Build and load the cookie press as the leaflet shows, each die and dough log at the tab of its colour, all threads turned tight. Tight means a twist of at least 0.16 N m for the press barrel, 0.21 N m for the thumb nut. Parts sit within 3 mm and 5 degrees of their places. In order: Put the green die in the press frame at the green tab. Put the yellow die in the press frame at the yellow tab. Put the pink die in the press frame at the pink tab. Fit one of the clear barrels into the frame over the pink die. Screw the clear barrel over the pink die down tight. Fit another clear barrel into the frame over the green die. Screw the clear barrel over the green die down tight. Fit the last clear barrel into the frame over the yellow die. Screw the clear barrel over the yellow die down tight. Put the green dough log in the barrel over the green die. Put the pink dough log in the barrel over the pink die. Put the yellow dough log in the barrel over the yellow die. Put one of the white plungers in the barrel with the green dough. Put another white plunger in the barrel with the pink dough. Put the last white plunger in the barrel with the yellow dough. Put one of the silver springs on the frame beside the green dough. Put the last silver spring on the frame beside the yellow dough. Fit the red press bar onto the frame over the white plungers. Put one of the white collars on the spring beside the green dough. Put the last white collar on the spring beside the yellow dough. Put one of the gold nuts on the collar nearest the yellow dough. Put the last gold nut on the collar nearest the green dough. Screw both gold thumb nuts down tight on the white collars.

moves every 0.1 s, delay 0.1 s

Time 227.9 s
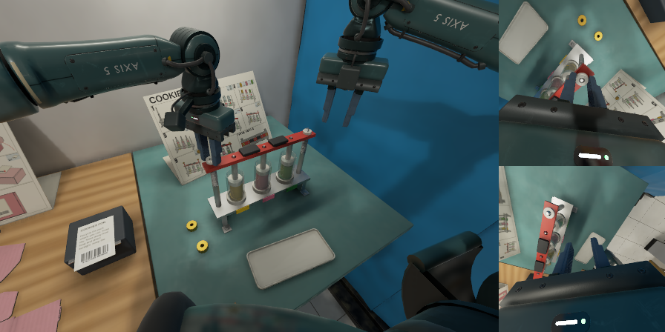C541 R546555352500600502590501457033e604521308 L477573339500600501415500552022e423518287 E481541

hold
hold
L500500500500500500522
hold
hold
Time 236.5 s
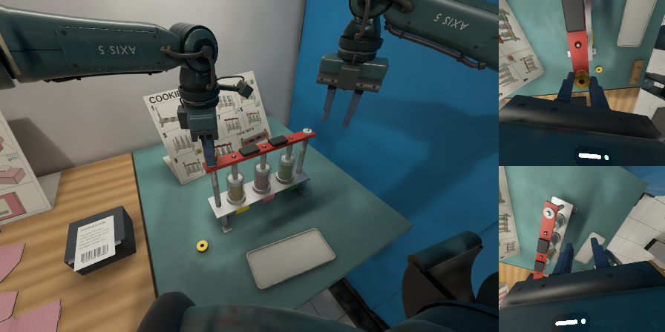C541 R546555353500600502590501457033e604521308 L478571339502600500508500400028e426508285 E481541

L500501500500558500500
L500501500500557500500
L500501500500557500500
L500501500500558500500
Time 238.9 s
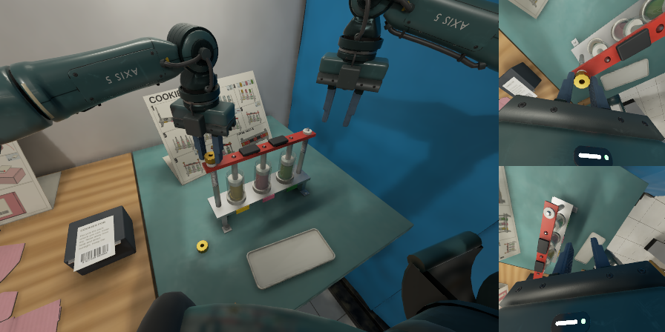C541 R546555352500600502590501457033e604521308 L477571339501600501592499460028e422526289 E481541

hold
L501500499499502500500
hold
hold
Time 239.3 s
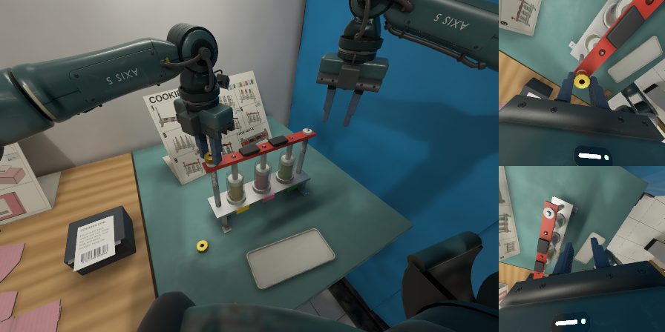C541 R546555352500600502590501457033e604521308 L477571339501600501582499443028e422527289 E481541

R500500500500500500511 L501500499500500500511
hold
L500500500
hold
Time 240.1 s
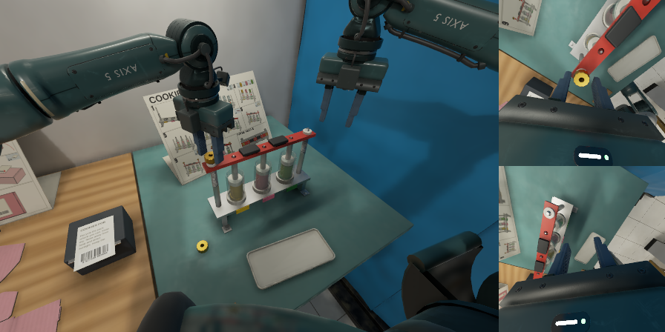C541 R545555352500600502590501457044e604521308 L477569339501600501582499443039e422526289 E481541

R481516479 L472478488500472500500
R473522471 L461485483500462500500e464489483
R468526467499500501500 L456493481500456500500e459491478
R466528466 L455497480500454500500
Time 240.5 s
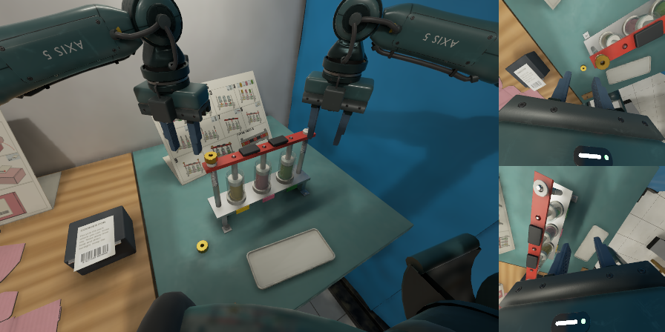C541 R536563342500600502590501457044e603522309 L464561333501600502599499486039e412521284 E481541

R465529468 L456497480500454500500
R463529470e480497516 L455497479500453500500
R462529473e473497519 L455497479500454500500
R460530476e466500522 L455497479499454500500
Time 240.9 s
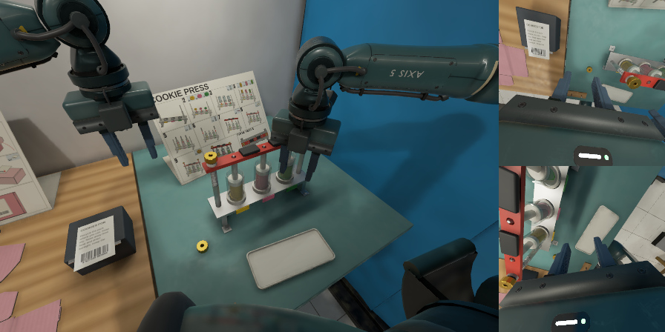C541 R521576328499600501590501457044e597522314 L445560324500600502585499553039e395519272 E481541

R458530479e461502523 L455497480499454499500
R457529482e456503522 L455496480500454499500
R456529485e452506520 L455496479500454500500
R455529489 L456497479499454500500
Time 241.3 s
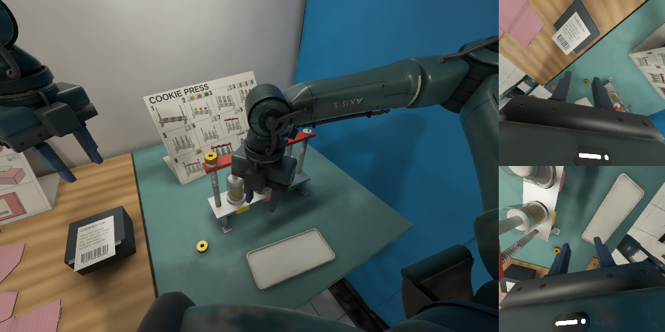C541 R502589319499600500590501457044e580523324 L425558314500600502531498595039e382519257 E481541

R455529492 L456497480499454500500
R454529493 L455497480500454500500
R454529495501500500500 L456497480500454500500
R457533497 L456497479500454500500e489503467
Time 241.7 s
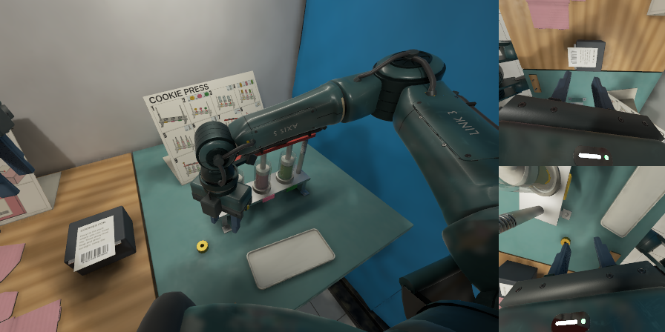C541 R482602315499600500590501457044e557528330 L405557305500600502462499592039e373520242 E481541

R463536499 L457497480499456500500e491503469
R475534500 L464497484500463500500e494504476
R488529501 L473498488500472500500e496504483
R497517501 L486498494500485500500
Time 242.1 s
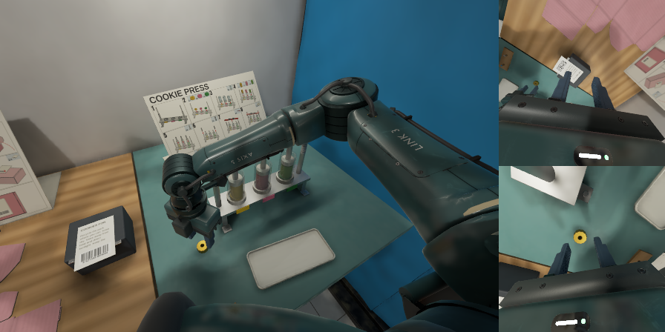C541 R468617314499600500590501457044e539537330 L388556297500600501416500554039e370522228 E481541

L496499498
R500500501
hold
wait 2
R501505501
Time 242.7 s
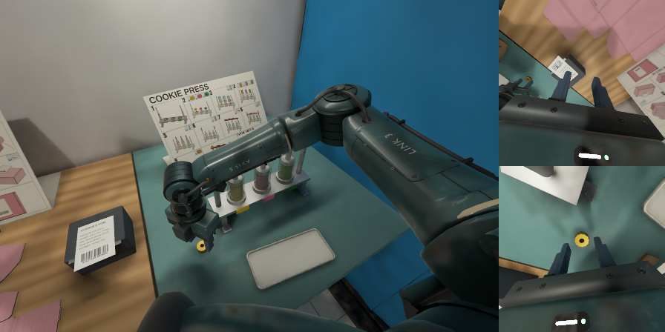C541 R468619314499600500590501457044e538540330 L386556296500600501412500547039e369523226 E481541

R501511502
R501514501
R500514500
R499509500
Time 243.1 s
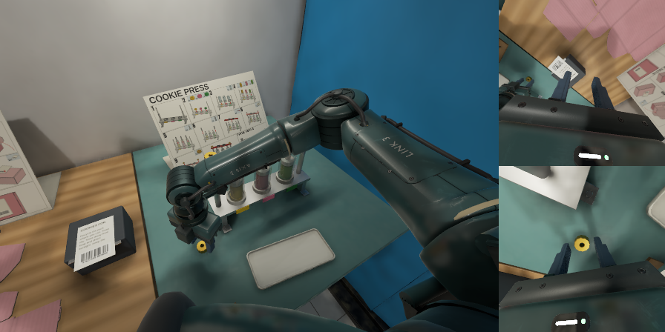C541 R468623314499600500590501457044e537542330 L386556296500600501412500547039e369523226 E481541

hold
hold
hold
R501500500500499500479
hold
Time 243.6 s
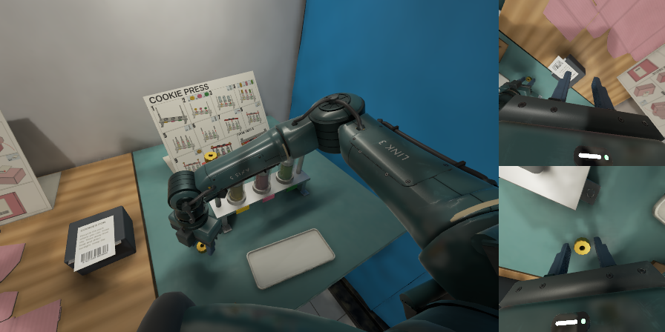C541 R468626314499600500590501457044e537544330 L386556296500600501412500547039e369523226 E481541

R500500500500500500500
hold
hold
hold
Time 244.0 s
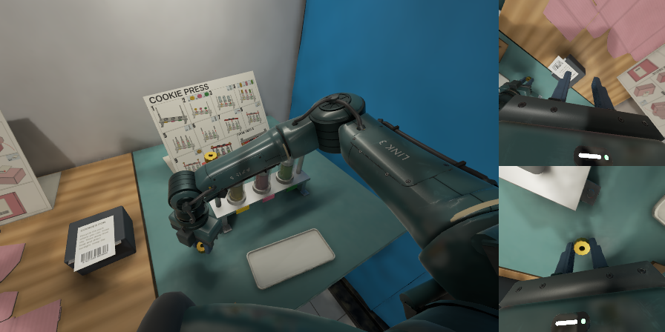C541 R468625314499600500591501458028e537544330 L386556296500600501412500547039e369523226 E481541

R500500500500500500493
R500499500500500500504
hold
hold
R500500500
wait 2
R505485501500499500500
R511470502500497500500
R522464504500493500500e525474503
R535466506500490499500
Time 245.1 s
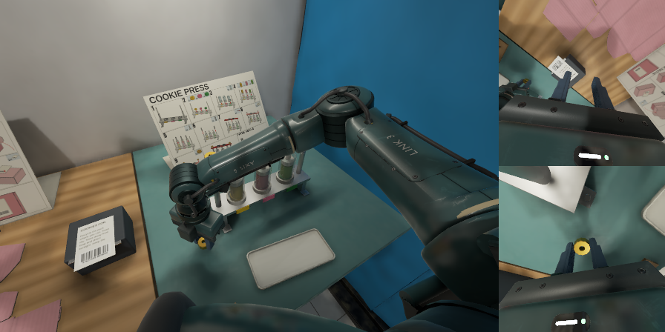C541 R470619315498600500592502460028e540540330 L386556296500600501412500547039e369523226 E481541

R542470508500489499500
R545474510500488499500
R545475512500488499500
R544475513500488500500
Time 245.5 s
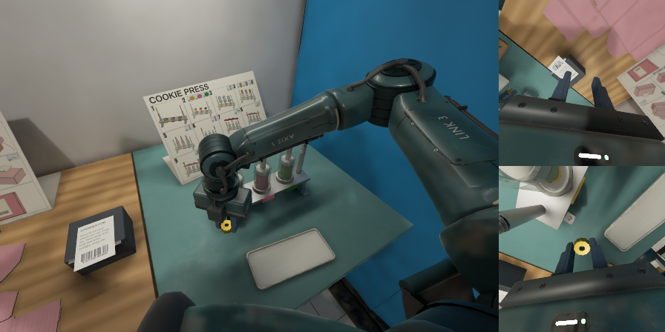C541 R487606318499600501597501475028e559530331 L386556296500600501412500547039e369523226 E481541

R543474516500488500500
R543473520500488499500e546487482
R540473523500489499500
R537473527500489499500
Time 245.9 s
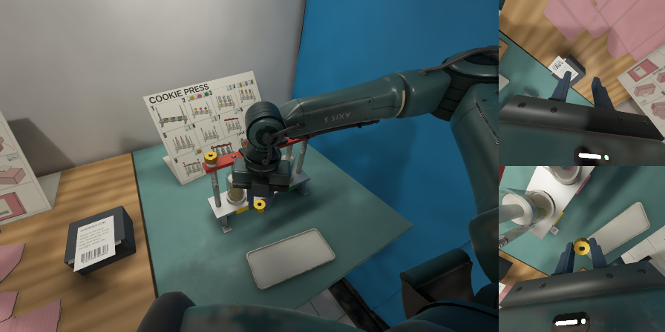C541 R506594326499600502600501494028e581525324 L386556296500600501412500547039e369523226 E481541

R534473531500488499500
R531474534500488500500
R528474537500488500500
R525475539500488499500
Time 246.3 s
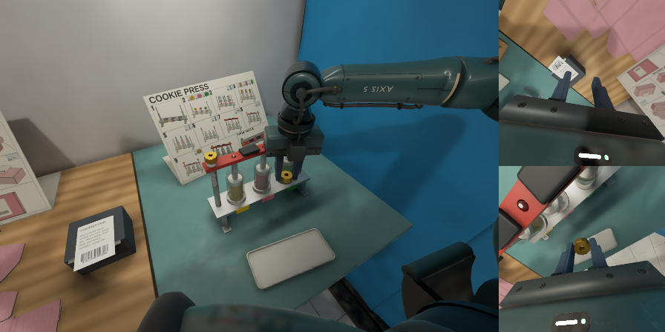C541 R521582339499600502599501511028e594524317 L386555296500600501412500547039e369523226 E481541

R522474541500488499500
R520475542500488500500e496493501
R518476543500488500500e491491504
R517478542501488500500
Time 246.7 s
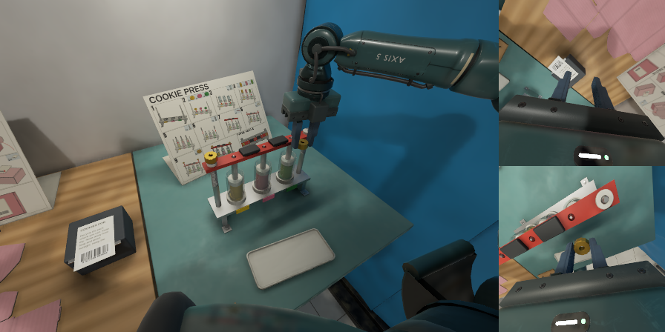C541 R531571357499600501596500529028e595522316 L386556296500600501412500547039e369523226 E481541

R513487534501491499500
R509497524501494499500
R504504514
R501508505
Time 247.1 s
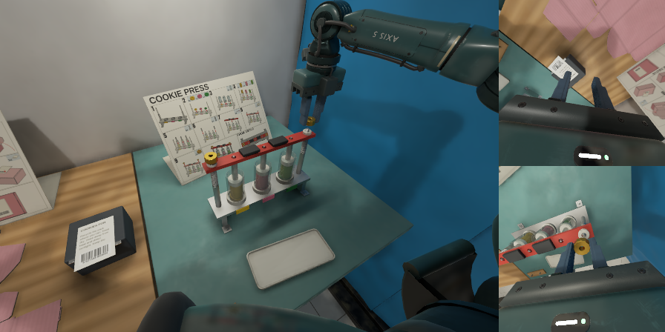C541 R537565372500600501591500541028e590521319 L386556296500600501412500547039e369523226 E481541

R500508500
R500505499
hold
hold
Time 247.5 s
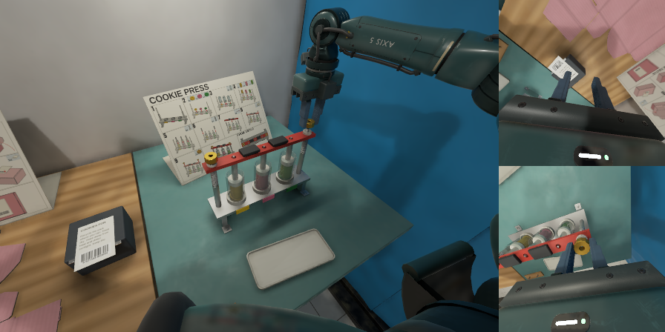C541 R537568373500600502591499542028e590522319 L386556296500600501412500547039e369523226 E481541

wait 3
R499503500
R500505500
R500506500499499500500
R500506500499503500500
